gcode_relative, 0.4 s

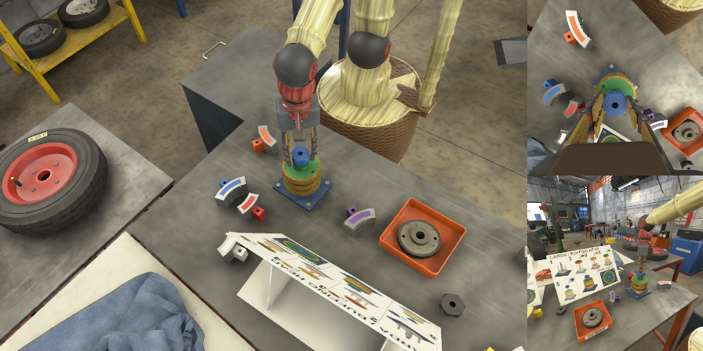R 488 74 151, 1 -1 -100, -66 76 -1, 42. Camera 961 457 935, -38 -44 -81, -62 77 -12

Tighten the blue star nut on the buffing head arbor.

G91 G1 X0.4 Y-0.3 Z0.0 A0.2 B-0.1 C-13.0 S57.2
